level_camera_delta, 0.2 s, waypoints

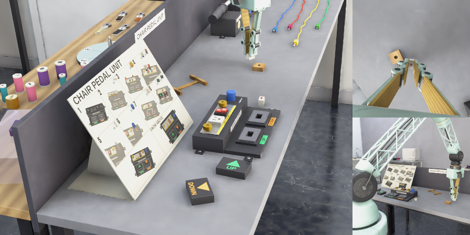R 227 803 2009, 0 100 0, -61 0 79, 15. Camera 864, -3 47 88, 100 6 0

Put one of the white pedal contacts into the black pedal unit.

R496478443500492499485
